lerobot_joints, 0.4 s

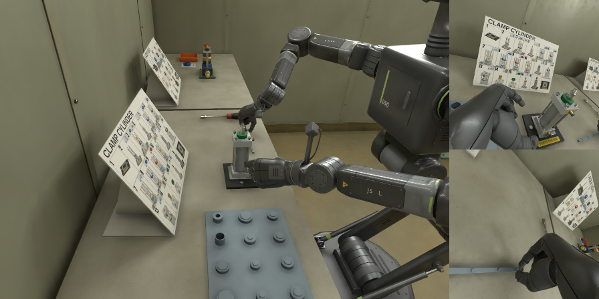R joints 101 51 -123 111 47 -80 98, 470 -327 24, -13 -22 -97, 86 -51 0, 0, tips 15 35 125, 16 56 126, 7 44 69, -10 40 61, -21 40 55. L joints 87 61 -101 109 73 -10 78, 509 114 145, -1 -85 -53, -100 0 0, 40, tips 15 -9 124, 15 -85 125, 7 -44 74, -10 -41 66, -21 -39 60. Torso joints 271. Base. Camera 682 778 614, -9 -85 -53, -100 9 2
{"right_j1.pos": 100.5, "right_j2.pos": 50.5, "right_j3.pos": -123.5, "right_j4.pos": 110.6, "right_j5.pos": 46.8, "right_j6.pos": -80.1, "right_j7.pos": 98.1, "right_grip.pos": 0, "right_thumb_x.pos": 14.9, "right_thumb_y.pos": 35.0, "right_thumb_z.pos": 124.7, "right_index_x.pos": 16.2, "right_index_y.pos": 56.2, "right_index_z.pos": 126.1, "right_middle_x.pos": 6.7, "right_middle_y.pos": 43.8, "right_middle_z.pos": 68.9, "right_ring_x.pos": -9.6, "right_ring_y.pos": 40.3, "right_ring_z.pos": 61.4, "right_little_x.pos": -21.4, "right_little_y.pos": 39.7, "right_little_z.pos": 55.4, "left_j1.pos": 86.6, "left_j2.pos": 60.6, "left_j3.pos": -101.4, "left_j4.pos": 109.2, "left_j5.pos": 73.1, "left_j6.pos": -10.0, "left_j7.pos": 77.9, "left_grip.pos": 42, "left_thumb_x.pos": 14.7, "left_thumb_y.pos": -9.1, "left_thumb_z.pos": 124.4, "left_index_x.pos": 15.0, "left_index_y.pos": -84.6, "left_index_z.pos": 125.4, "left_middle_x.pos": 6.6, "left_middle_y.pos": -44.0, "left_middle_z.pos": 74.4, "left_ring_x.pos": -9.8, "left_ring_y.pos": -40.8, "left_ring_z.pos": 66.1, "left_little_x.pos": -21.3, "left_little_y.pos": -39.4, "left_little_z.pos": 59.5, "t1.pos": 271.0, "forward.pos": 0.0, "left.pos": 0.0, "turn_left.pos": 0.0}

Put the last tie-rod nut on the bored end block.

{"right_j1.pos": 101.4, "right_j2.pos": 51.0, "right_j3.pos": -123.0, "right_j4.pos": 111.1, "right_j5.pos": 47.6, "right_j6.pos": -80.7, "right_j7.pos": 97.2, "right_grip.pos": 0, "right_thumb_x.pos": 15.3, "right_thumb_y.pos": 39.0, "right_thumb_z.pos": 123.6, "right_index_x.pos": 17.0, "right_index_y.pos": 51.1, "right_index_z.pos": 124.6, "right_middle_x.pos": 6.6, "right_middle_y.pos": 43.7, "right_middle_z.pos": 68.5, "right_ring_x.pos": -9.6, "right_ring_y.pos": 40.9, "right_ring_z.pos": 60.8, "right_little_x.pos": -21.2, "right_little_y.pos": 40.1, "right_little_z.pos": 55.2, "left_j1.pos": 86.6, "left_j2.pos": 60.5, "left_j3.pos": -101.5, "left_j4.pos": 109.2, "left_j5.pos": 73.2, "left_j6.pos": -10.0, "left_j7.pos": 77.9, "left_grip.pos": 42, "left_thumb_x.pos": 14.8, "left_thumb_y.pos": -8.8, "left_thumb_z.pos": 124.3, "left_index_x.pos": 15.0, "left_index_y.pos": -84.7, "left_index_z.pos": 125.1, "left_middle_x.pos": 6.6, "left_middle_y.pos": -44.0, "left_middle_z.pos": 74.5, "left_ring_x.pos": -9.8, "left_ring_y.pos": -40.7, "left_ring_z.pos": 66.1, "left_little_x.pos": -21.1, "left_little_y.pos": -39.4, "left_little_z.pos": 59.6, "t1.pos": 271.0, "forward.pos": 0.1, "left.pos": -0.1, "turn_left.pos": 0.0}
